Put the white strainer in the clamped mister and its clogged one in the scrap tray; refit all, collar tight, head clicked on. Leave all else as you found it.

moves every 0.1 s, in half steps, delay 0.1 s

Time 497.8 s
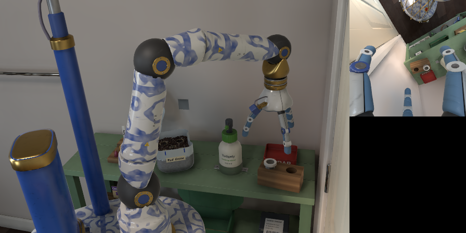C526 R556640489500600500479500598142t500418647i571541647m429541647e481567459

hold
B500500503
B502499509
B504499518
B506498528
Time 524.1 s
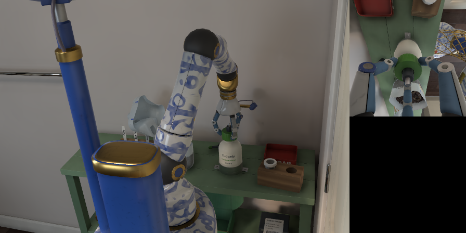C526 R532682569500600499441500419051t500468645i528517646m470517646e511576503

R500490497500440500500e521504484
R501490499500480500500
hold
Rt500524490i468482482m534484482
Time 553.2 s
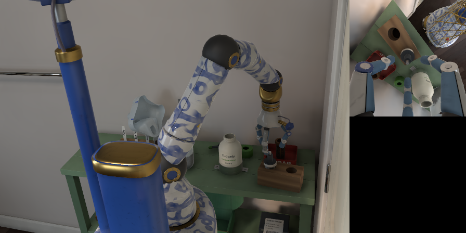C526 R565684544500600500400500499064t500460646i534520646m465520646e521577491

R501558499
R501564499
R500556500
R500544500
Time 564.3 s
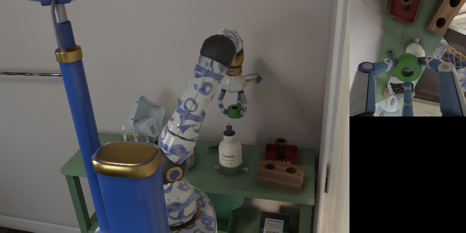C526 R538662576501600501453501412052t500466646i529516646m471517646e520579500

R472514463499480501500
R489524485499488501500e510502490
R496514496
hold
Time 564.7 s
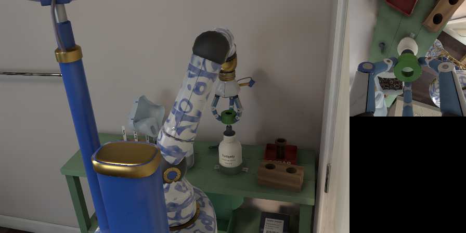C526 R532664569500600500464500407052t500466646i529516646m471517646e515575493

R500500500499500501500
hold
hold
R500518500
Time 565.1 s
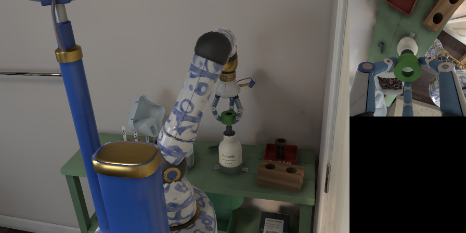C526 R532664569500600500465500407052t500466646i529516646m471517646e516575493

R500536500
R501548501
R500548500
R499538499
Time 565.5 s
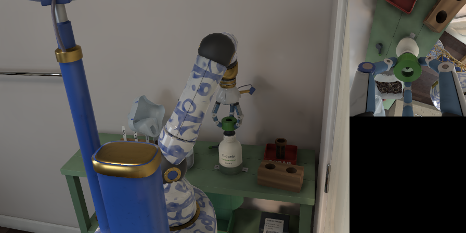C526 R532672569500600499464499407052t500466646i529516646m471517646e519577495

R499526499
R500520500
R500520500
R501522501i482491494m517489494
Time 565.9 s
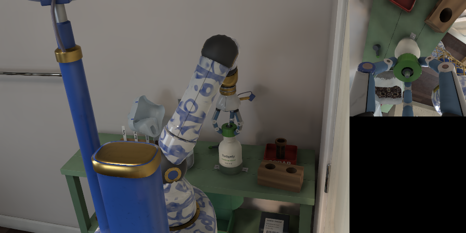C526 R532678569500600500465499407052t500466646i529516646m471517646e521579497

R501520501501500499500
R500512500
hold
hold
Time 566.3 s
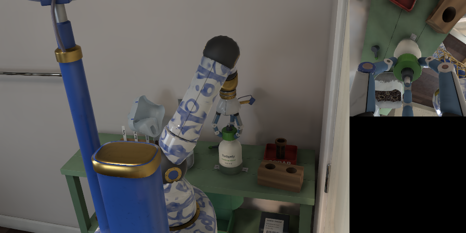C526 R532681569500600500464500407052t500466646i528517646m470517646e522580498

R500502500501546501500
R500502500501590501500
R500502500500610500500
R500502503500612500500
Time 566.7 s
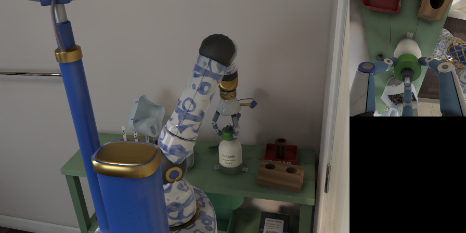C526 R532681569500600500430500429052t500466646i528517646m470517646e519578499

R501502501500614500500
R501502501500612500500
R501502501500612500500
R501502501501614501500
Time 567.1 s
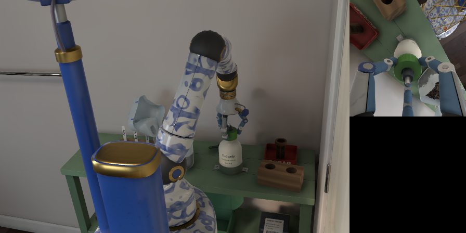C526 R532681569500600500400500503052t500466646i528517646m470518646e513576502

R501502501501614501500
R501502501500612500500
R501502501500612500500
R501502501500614500500
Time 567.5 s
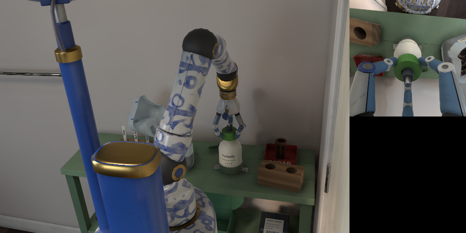C526 R532681569500600500435500576052t500466646i529517646m471518646e509575504

R501502501500614500500
R501502501500612500500
R501502501500612500500
R503502500500612500500
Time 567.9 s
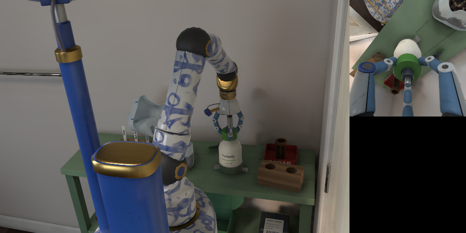C526 R532682569500600500511500599052t500466646i529517646m471517646e504575506

R503502500500612500500
R501502499500612500500
R500502500500614500500
R500502500500614500500
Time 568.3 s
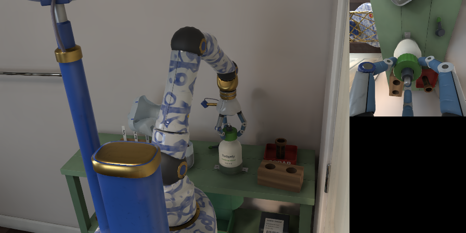C526 R532682569500600500580500559052t500466646i529517646m471517646e501574508

R500502500500612500500
R500502500500612500500e489500506
R500502500500612500500
R500502500500612500500
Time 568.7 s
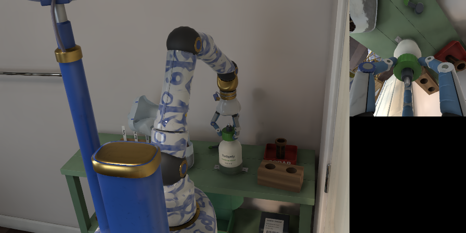C526 R532682569500600500596500471052t500466646i528517646m470517646e497574511

R500502500500612500500
R500502500500614500500
R500502500500614500500
R500502500500612500500
